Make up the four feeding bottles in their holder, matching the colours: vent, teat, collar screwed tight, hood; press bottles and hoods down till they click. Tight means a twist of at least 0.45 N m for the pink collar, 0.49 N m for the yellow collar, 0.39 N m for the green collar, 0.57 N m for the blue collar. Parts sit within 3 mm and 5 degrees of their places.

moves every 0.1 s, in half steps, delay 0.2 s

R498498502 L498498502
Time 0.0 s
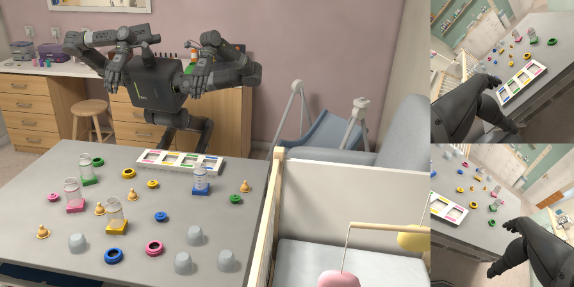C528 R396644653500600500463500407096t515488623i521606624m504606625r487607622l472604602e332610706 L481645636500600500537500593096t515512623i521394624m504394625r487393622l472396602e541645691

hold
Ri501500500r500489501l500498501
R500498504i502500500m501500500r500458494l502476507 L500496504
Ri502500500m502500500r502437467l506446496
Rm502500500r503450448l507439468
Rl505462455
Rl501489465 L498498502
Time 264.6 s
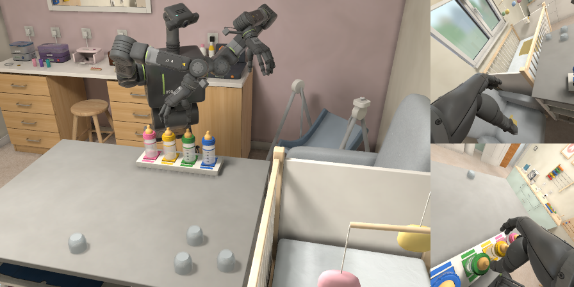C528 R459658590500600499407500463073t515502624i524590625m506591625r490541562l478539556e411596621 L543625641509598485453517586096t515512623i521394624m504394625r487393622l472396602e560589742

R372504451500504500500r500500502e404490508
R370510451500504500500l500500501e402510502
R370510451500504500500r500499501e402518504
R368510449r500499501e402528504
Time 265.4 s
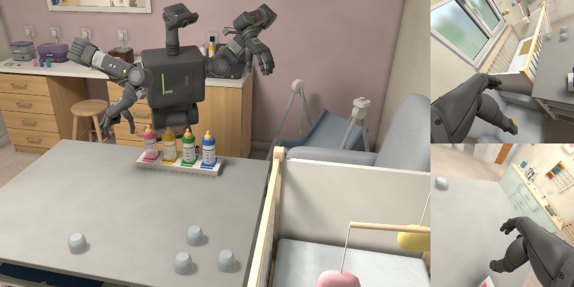C528 R407660569501600500405501468073t515503624i524590625m506591625r490540566l479539560e370598623 L543625641509598485453517586096t515512623i521394624m504394625r487393622l472396602e560589742

R374508451498504500500
R374508451e443542512
R372510449500504502500e448554508
R370510449e456556504
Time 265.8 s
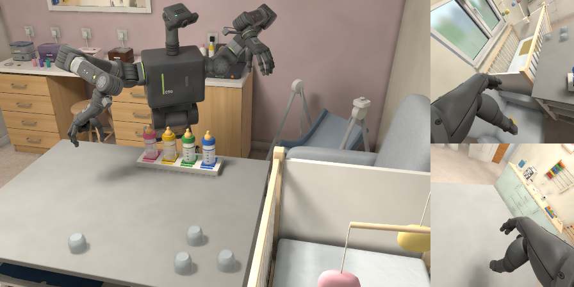C528 R380662558501600500404501470073t515503624i524590625m506591625r490540566l479539560e355605626 L543625641509598485453517586096t515512623i521394624m504394625r487393622l472396602e560589742

R372508451498504500500e468544503
R374508451498504500500e478538501
R386506455e490530496
R403506462498502502500e498528490
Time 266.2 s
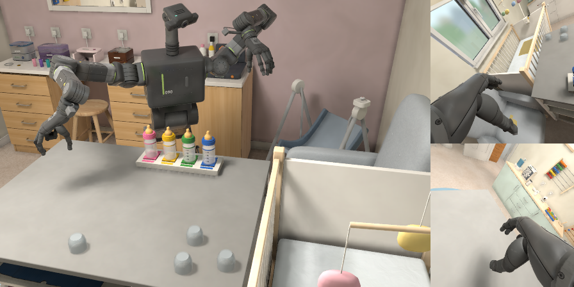C528 R354665548501600500404501473073t515503624i524590625m506591625r490540566l479539560e346615627 L542625641509598485453517586096t515512623i521394624m504394625r487393622l472396602e560589742

R433502471498502502500e504522488
R463500482e504516490
R488496492
hold
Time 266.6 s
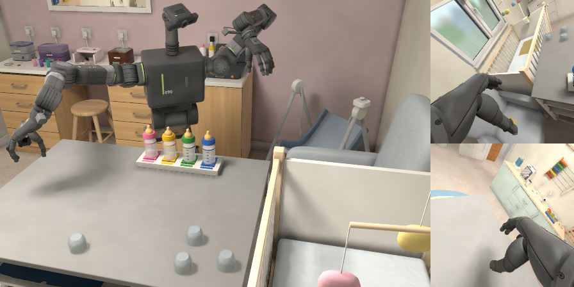C528 R336666541501600501403501475073t515503624i524590625m506591625r490540566l479539560e345621626 L542626641509598485453517586096t515512623i521394624m504394625r487393622l472396602e560589742

hold
hold
hold
hold
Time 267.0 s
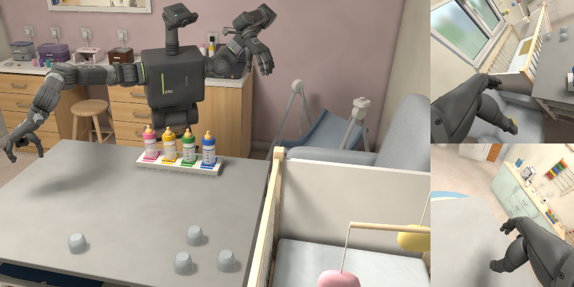C528 R335666540500600500403500474073t515503624i524590625m506591625r490540566l479539560e346622625 L542625641509598485453517586096t515512623i521394624m504394625r487393622l472396602e560589742

hold
R504496502
R506496502
hold
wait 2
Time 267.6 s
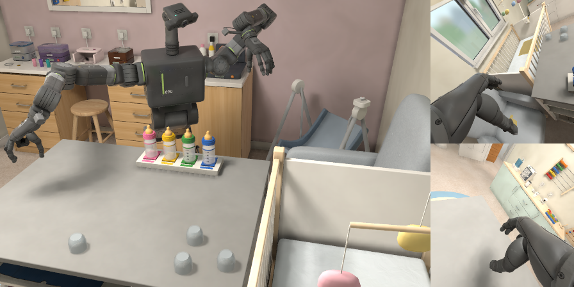C528 R335666540500600500403500474073t515503624i524590625m506591625r490540566l479539560e346622625 L542625641509598485453517586096t515512623i521394624m504394625r487393622l472396602e560589742

B501500502
B505502509
B512504521
B520507535
B526510548
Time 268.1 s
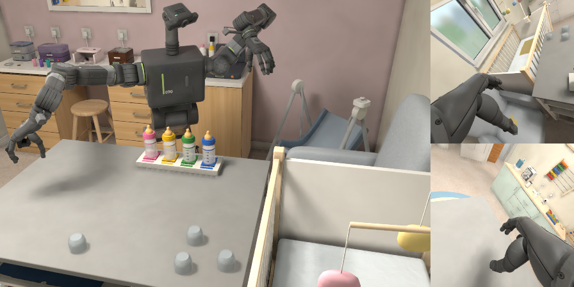C528 R338666538501600500404501473073t515503624i524590625m506591625r490540566l479539560e347622624 L544625642509598485451518586096t515512623i521394624m504394625r487393622l472396602e560589743

B531513558
B536515567
B540516573
B543518578
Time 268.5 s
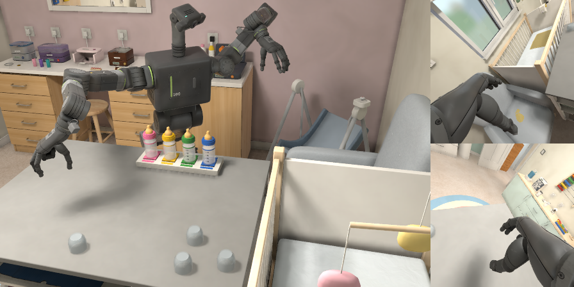C528 R373666515501600500409501459073t515503624i524590625m506591625r490540566l479539560e366622604 L561625647511598486440518578096t515512623i521394624m504394625r487393622l472396602e562589749

B543518579
B543518580
B541517578
B540517575
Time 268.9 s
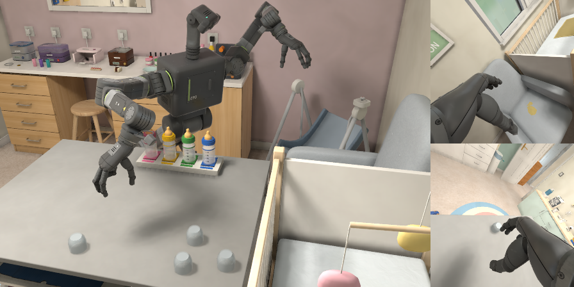C528 R433666489500600500420500440073t515503624i524590625m506591625r490540566l479539560e405622575 L587626660514598489424517562096t515512623i521394624m504394625r487393622l472396602e565589760

B536515566
B532513558
B525510547
B519507536
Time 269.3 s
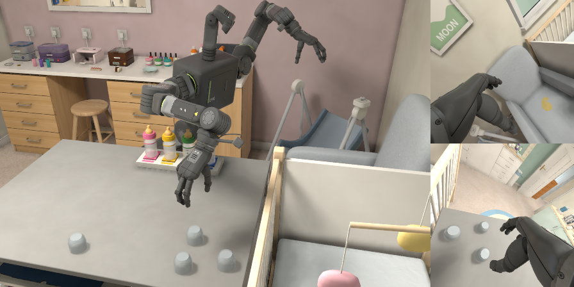C528 R491666479500600500434500425073t515503624i524590625m506591625r490540566l479539560e447622557 L607626678516598492413517545096t515512623i521394624m504394625r487393622l472396602e564589771

B512504523
hold
hold
hold
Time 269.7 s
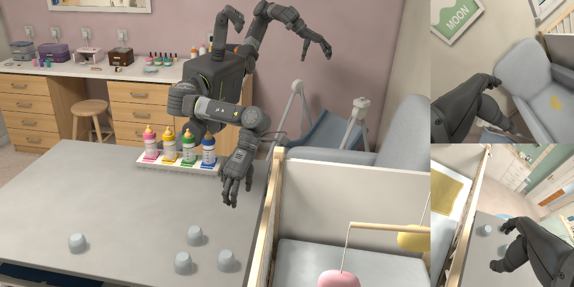C528 R517666478500600500441500419073t515503624i524590625m506591625r490540566l479539560e470622551 L614626688516598494409517537096t515512623i521394624m504394625r487393622l472396602e563589777

hold
hold
hold
hold
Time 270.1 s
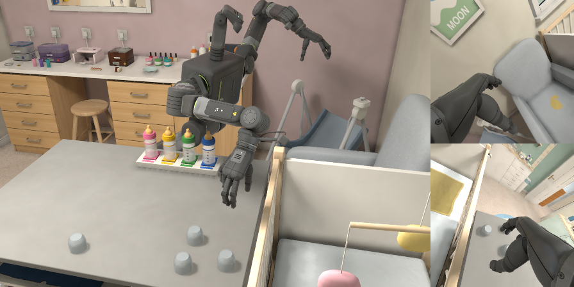C528 R516666478500600500441500419073t515503624i524590625m506591625r490540566l479539560e471622551 L613625687516598494409518537096t515512623i521394624m504394625r487393622l472396602e563589777

hold
hold
R498502498500498500500
R494510492500494500500
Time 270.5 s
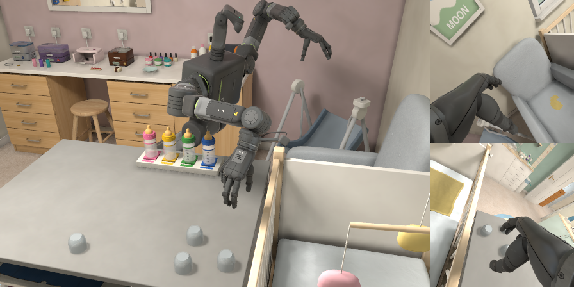C528 R517666478500600500441500419073t515503624i524590625m506591625r490540566l479539560e471622551 L614625687516598494409517537096t515512623i521394624m504394625r487393622l472396602e563589777

R487530477500484500500
R478550459500474500500
R468572441498462500500
R465586429498454500500
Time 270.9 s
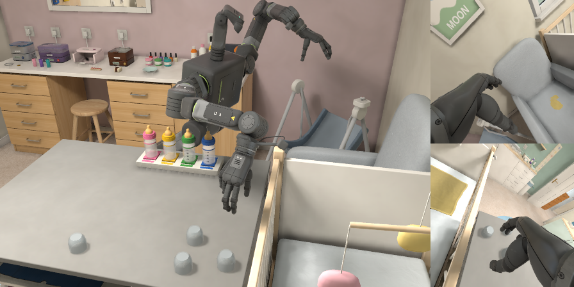C528 R515671475500600500447500415073t515503624i524590625m506591625r490540566l479539560e470623550 L614626687516598494409517537096t515512623i521394624m504394625r487393622l472396602e563589777

R463588428498454500500
R468576439498460500500
R478550457498472500500
R487528475498484498500
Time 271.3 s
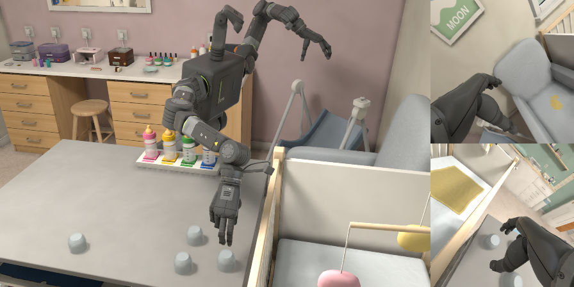C528 R508688461500600500475500403073t515503624i524590625m506591625r490540566l479539560e467632549 L614625687516598494409518537096t515512623i521394624m504394625r487393622l472396602e563589777

R496510490498492498500
hold
hold
hold
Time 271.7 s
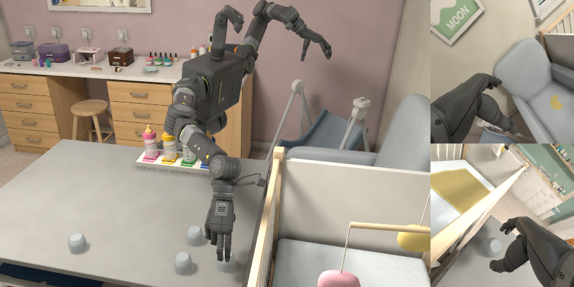C528 R506694456500600500486500401073t515503624i524590625m506591625r490540566l479539560e468637548 L614625687516598494409517537096t515512623i521394624m504394625r487393622l472396602e563589777

hold
R498510500t500507500i500494500m500495500
R498526500
R498544500502500502500t500506500i500495500m500495500
R500548500t500505500i500495500m500495500e518516501
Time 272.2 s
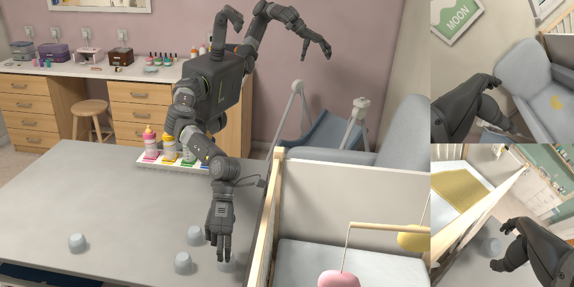C528 R506695456500600500485500401067t515506624i524587625m506588625r490540566l479539560e469638548 L614625687516598494409518537096t515512623i521394624m504394625r487393622l472396602e563589777

R500544502500500500500t500505500i500495500m500495500
R500530502t500505500i500495500m500495500
R500516502t500504500i500495500m500495500
R500506502t500504500i500495500m500496500
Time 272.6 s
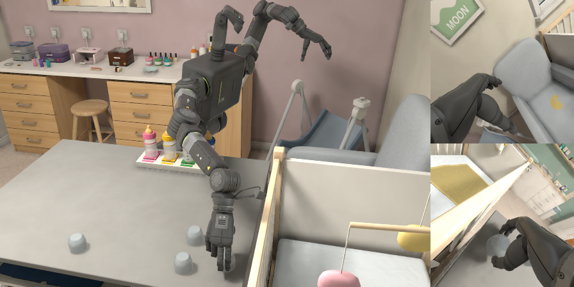C528 R506705456500600500485500401054t515513624i524581625m506582625r490540566l479539560e471641548 L614626687516598494409517537096t515512623i521394624m504394625r487393622l472396602e563589777

Rt500499500i499500500m500499500
Rt501509500i499497500m500497500r500500499l500501499
Rt501520497i499492499m500493498r500500497l501500497
Rt502527494i499487498m500489497l501500497
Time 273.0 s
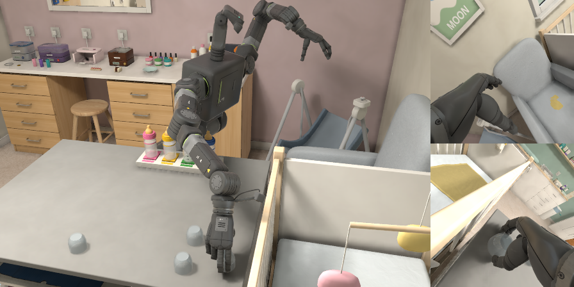C528 R506707456500600500485500401050t515513624i523578625m506579625r490540566l479539560e472642548 L614625687516598494409518537096t515512623i521394624m504394625r487393622l472396602e563589777

R500494504t502525495r500500497l501501497
R498488510500496500500t502526494i499485497m500486497r500500497l501501497
R497472528500484500500r500500497
R492460550500470500500i499486498m500487497r500500497l500500498
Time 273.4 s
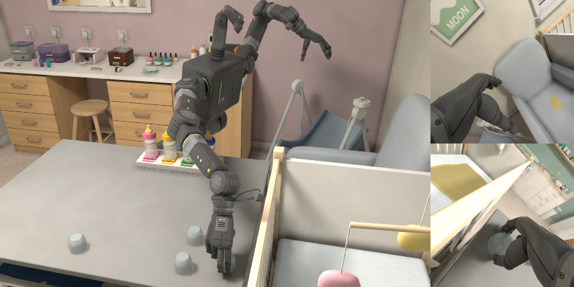C528 R506706456500600500486500401047t515517624i524578625m506578625r490540562l479540556e471642548 L614626687516598494409517537096t515512623i521394624m504394625r487393622l472396602e563589777

R491450578500454500500
R488450598500442500500r500501497l500500498
R489450616500432498500
R487450624500426500500
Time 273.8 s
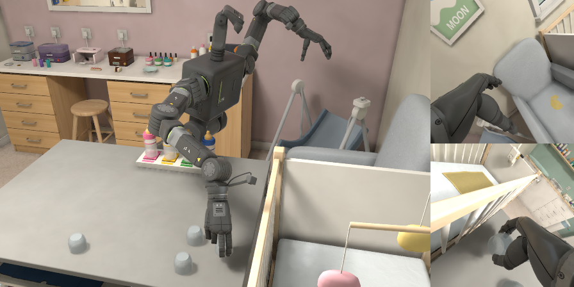C528 R504699467499600500510500400046t515516624i524577625m506578625r491540559l479540554e454638550 L614625687516598494409517537096t515512623i521394624m504394625r487393622l472396602e563589777

R487450626502424500500r499501499l500501499
R487450628502422500500
R489452626502422500500 L502500502
R489452628502422500500r500501499l500501499
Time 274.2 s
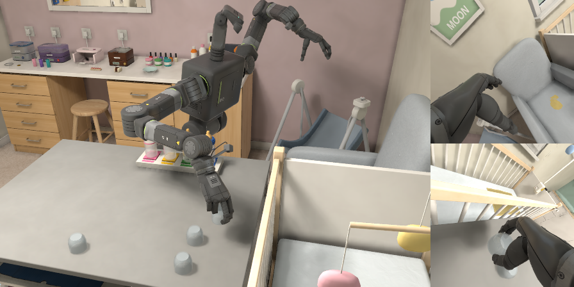C528 R501690491500600499557500418046t515516624i524577625m506578625r490541557l479540552e429643559 L613625687516598494409517537096t515512623i521394624m504394625r487393622l472396602e563589777

R487452628502422500500e458534538
R487452626502422500500e471536531
R489452626502422500500
R489452628504422500500
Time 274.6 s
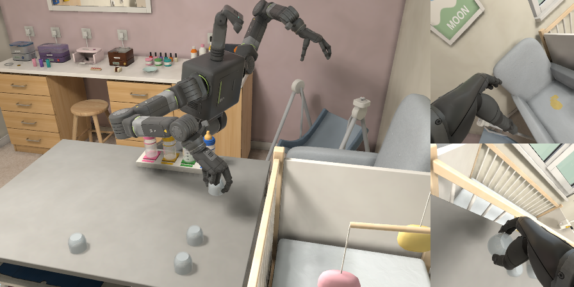C528 R499680517500600498591500458046t515516624i524577625m506578625r490542556l478542551e416649569 L613625687516598494409518537096t515512623i521394624m504394625r487393622l472396602e563589777

R487452626504422502500
R489450626502422500500
R489450626502422500500e504504496
R489452626502422500500e508500490
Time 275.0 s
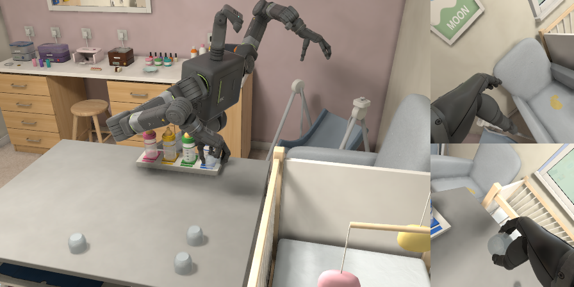C528 R496671542500600499599500511046t515516624i524577625m506578625r490542556l478542551e413654573 L613625687516598494409518537096t515512623i521394624m504394625r487393622l472396602e563589777

R489452628502422502500e519492481
R489456628504422502500
R487472620504424502500
R490492610504432502500
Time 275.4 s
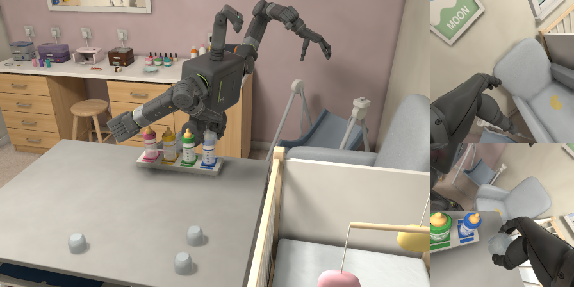C528 R493662568501600498580501560046t515516624i524577625m506578625r490542556l478542551e414654572 L613625687516598494409518537096t515512623i521394624m504394625r487393622l472396602e563589777

R493520584502448502500
R496544558502464500500
R499548530504480500500
R500536512
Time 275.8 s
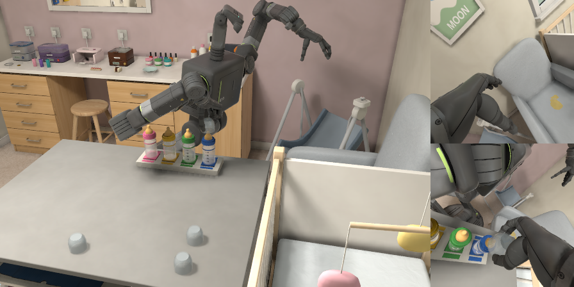C528 R491663588500600498548501588046t515516624i524577625m506578625r490542556l478542551e417651569 L614625687516598494409518537096t515512623i521394624m504394625r487393622l472396602e563589777

R502518502502498500500
R502506500
hold
hold
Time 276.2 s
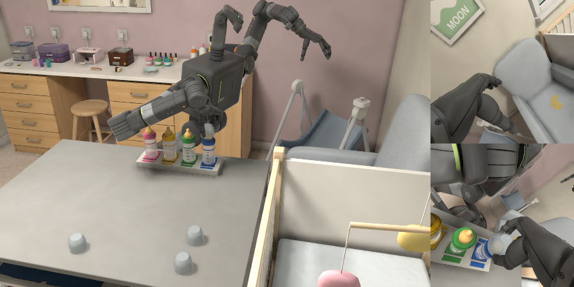C528 R491669590500600500542500591046t515516624i524577625m506578625r490542556l478542551e415653571 L613625687516598494409518537096t515512623i521394624m504394625r487393622l472396602e563589777

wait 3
R502500498
hold
R502500498
hold
hold
R504504500
R504510498
R504514498e504510500
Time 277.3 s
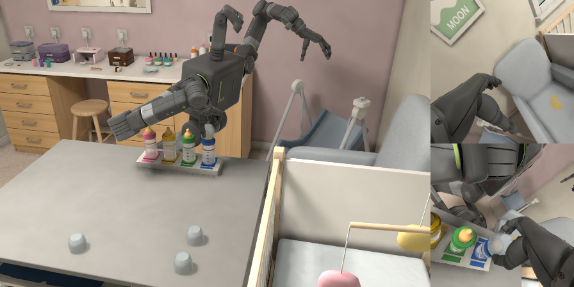C528 R491670590500600500543500590046t515516624i524577625m506578625r490542556l478542551e415653571 L613625687516598494409518537096t515512623i521394624m504394625r487393622l472396602e563589777

R502514500e502510502
R502510500
R502508500
hold
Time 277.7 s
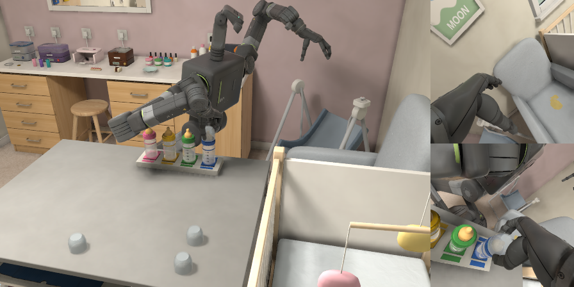C528 R491672590500600500543500591046t515516624i524577625m506578625r490542556l478542551e415654571 L613626687516598494409518537096t515512623i521394624m504394625r487393622l472396602e563589777

hold
hold
R500508500500500502500t502530492i498484497m500485496r500501500
R500512500t502531492i497483497
R500516498
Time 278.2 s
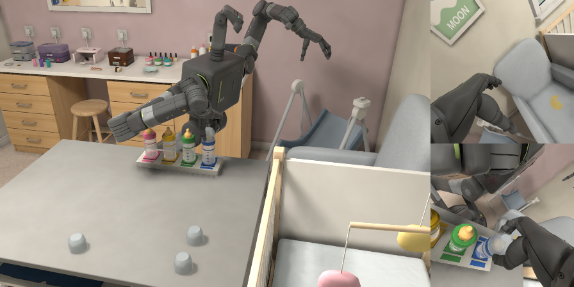C528 R491673590500600500543500590046t515517624i524577625m506578625r490542556l478542551e414654572 L613625687516598494409518537096t515512623i521394624m504394625r487393622l472396602e563589777

R500520498
R500522498
R500522498
R500522496
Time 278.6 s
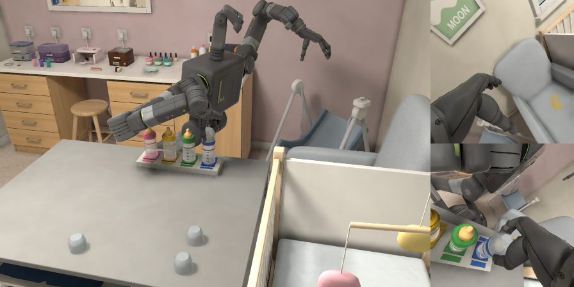C528 R491674590500600500543500590046t515516624i523577625m506577624r490543556l478542551e414654572 L613625688516598494409518537096t515512623i521394624m504394625r487393622l472396602e563589777

hold
hold
R500508498t501517497i499492499m500493499
R500496500t500499500i500499500m500499500
R500496500i500501500m500501500
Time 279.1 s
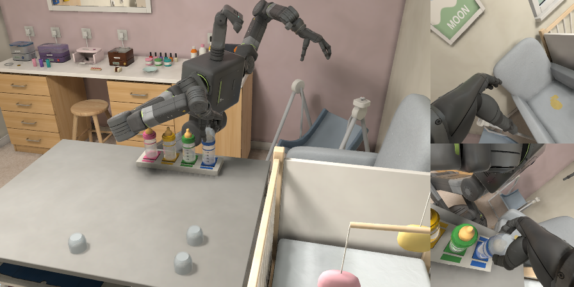C528 R491674590500600500543500590046t515516624i523577625m506577624r490543556l478542551e414654572 L614626688516598494409518537096t515512623i521394624m504394625r487393622l472396602e563589776

R500496500t500499500i500501500m500501500
R500490500t500499500i500502500m500502500
R500482500t500498500i500502500m500502500
R500458494500502500500t500491500i500508500m500509500r500499502l500499503
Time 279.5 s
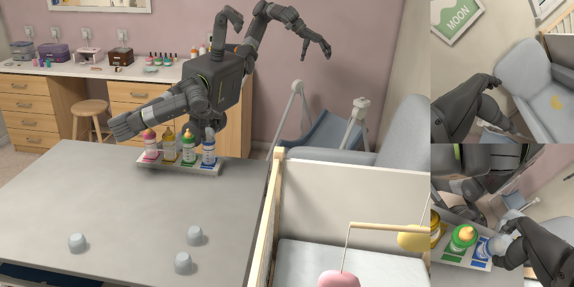C528 R491673590500600500543500590051t515514624i524579625m506580625r490543556l478542551e414654572 L614625687517598494409518537096t515512623i521394624m504394625r487393622l472396602e563589777

R501432486500508500500t500489500i500511500m500511500r500498506
R499412466500518500500m501508500r500499505l501498506
R496412444500530500500t500496500r500499503
R491436414500544500500r500500502l500500503
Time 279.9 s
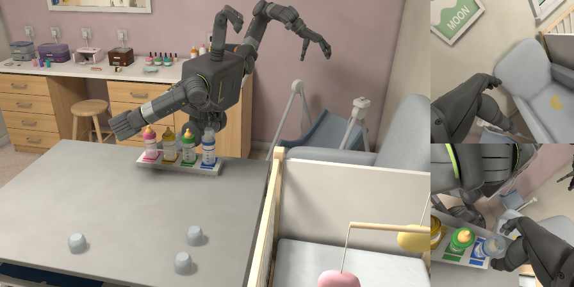C528 R491663588500600500546500589069t515505624i524588625m506589625r490541560l478541554e416652570 L613625687517598494409518537096t515512623i521394624m504394625r487393622l472396602e563589777

R488468391500556500500m500500501r500500502l500500502e496514506
R485504377500564502500r500500502l500500502
R485524369500568502500r500500502
R485538367500570502500r500500502
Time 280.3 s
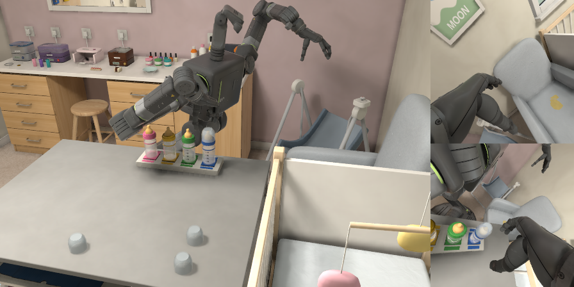C528 R489652570501600500572499569073t515502624i524591625m507591625r490541563l478540558e417651568 L613625687516598494409518537096t515512623i521394624m504394625r487393622l472396602e563589777

R485540365498572500500
R485540365498572500500r500499501e492508510
R485540367498570502500r500499501e500508502
R487540365498570502500
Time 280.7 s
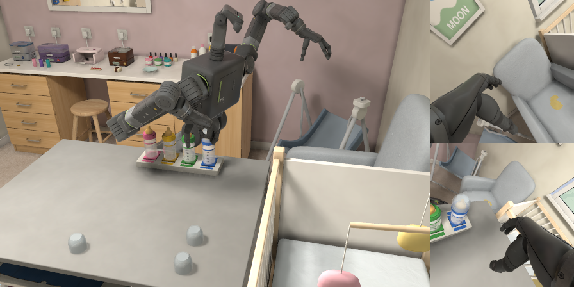C528 R485659543500600501596499527073t515502624i524591625m506591626r490541565l478540559e414653572 L613625687516598494409518537096t515512623i521394624m504394625r487393622l472396602e563589777

R487538367496570502500
R485542367496570502500
R485540367496570502500
R487540367498570502500
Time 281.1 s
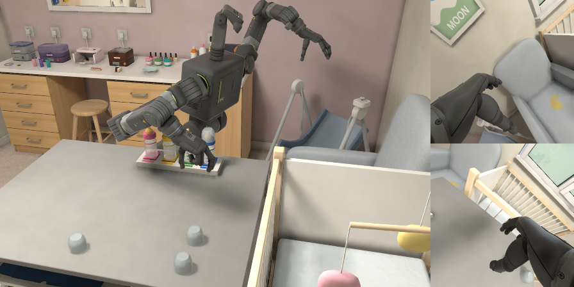C528 R482667516500600502598500478073t515502624i524591625m506591626r490540566l478540559e414653571 L613625687516598494409518537096t515512623i521394624m504394625r487393622l472396602e563589777

R487540367498570502500
R487540365496572502500
R487540369496570502500
R487546373496568502500
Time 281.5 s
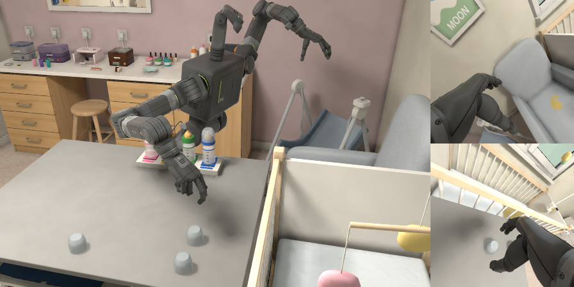C528 R479675489500600502576501435073t515502624i524591625m506591626r490540566l479540559e419647566 L613625687517598494409518537096t515512623i521394624m504394625r487393622l472396602e563589777

R487552377498566502500
R490558396498554502500
R493558418496544502500e586484461
R494548446496530502500e567490475
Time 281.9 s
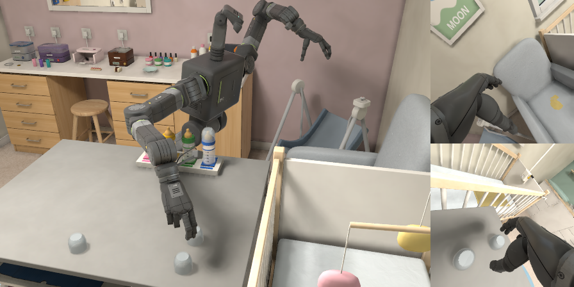C528 R476685464501600502538502408073t515502624i524591625m506591626r490540566l479540559e432640557 L613625687517598494409518537096t515512623i521394624m504394625r487393622l472396602e563589777

R495530470496518502500e543502484
R496514488e520504493
hold
hold
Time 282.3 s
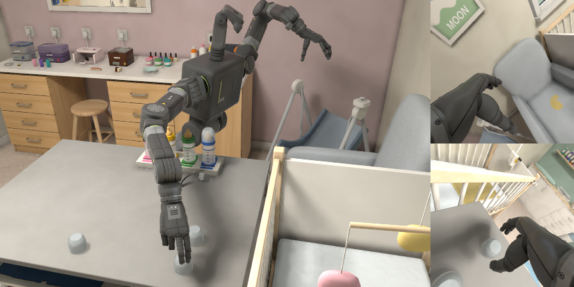C528 R475694454500600501520501402073t515502624i524591625m506591626r490540566l479540559e447638552 L614626687516598494409517537096t515512623i521394624m504394625r487393622l472396602e563589777

hold
R502498502
hold
hold
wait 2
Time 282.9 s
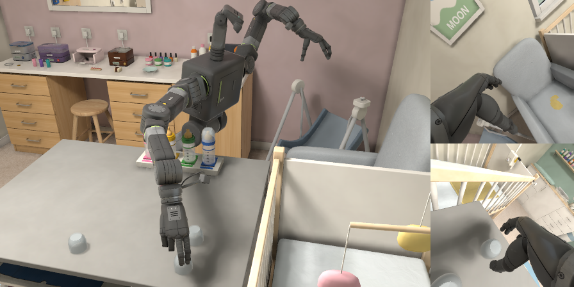C528 R475694453500600500520500402073t515502624i524591625m506591626r490540566l479540559e447639552 L614625687516598494409518537096t515512623i521394624m504394625r487393622l472396602e563589777

hold
R500496504
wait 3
R500512502t500503500i500497500m500497500
R498528502t500505500i500495500m500495500
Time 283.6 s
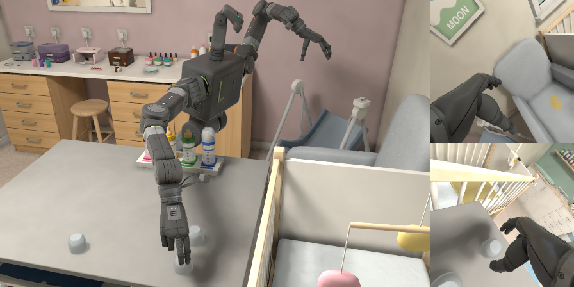C528 R475694454500600500520500402073t515502624i524591625m506591626r490540566l479540559e447639552 L614625687516598494409518537096t515512623i521394624m504394625r487393622l472396602e563589777

R498544502t500505500i500495500
R500548502t500505500i500495500m500495500
R500544502t500505500i500495500m500495500
R500532502t500505500i500495500m500495500
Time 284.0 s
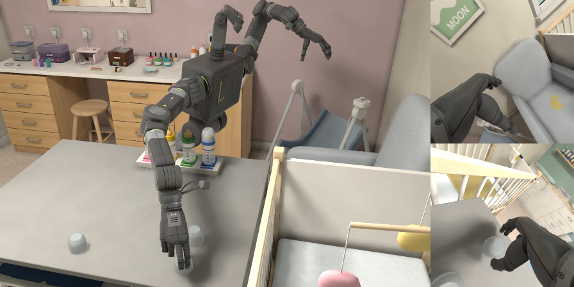C528 R474701454500600500520500402064t515507624i524586625m506586626r490540566l479540559e447640551 L614625687516598494409518537096t515512623i521394624m504394625r487393622l472396602e563589777

R500518502t500505500i500495500m500495500
Rt500504500i500495500m500494500
Rt500504500i500495500m500494500
Rt500499500i500495500m500498500
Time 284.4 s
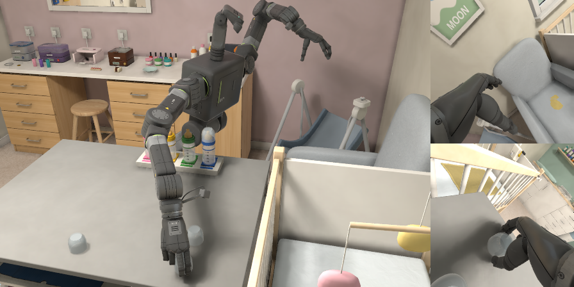C528 R474707454500600500520500402052t515513624i524579625m506580626r490540566l479540559e449643551 L614625687516598494409518537096t515512623i521394624m504394625r487393622l472396602e563589777

R500498502t501505500i500498500m500498499
Rt501516498i499495499m500493498r500500498l500500498
R502492504t502527495i499491498m500489496r500500497
R502484510t502527495i499489498m500488497l501500497
R505464524t502527494i499486497m500486496r500500497
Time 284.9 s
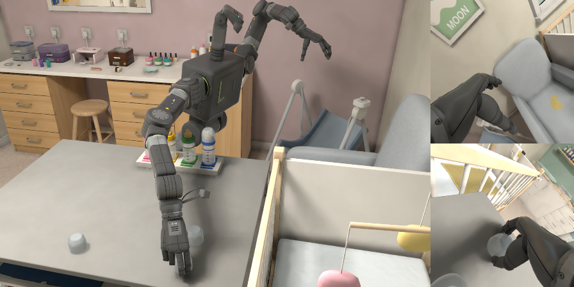C528 R474707454500600500520500402048t515513624i524577625m506577625r490540566l478540559e449643551 L614625687516598494409518537096t515512623i521394624m504394625r487393622l472396602e563589777

R506444544i499486498r500500497l501501498
R513428571r500500497l500500498
R516426595r500500497l500500498
R519438613
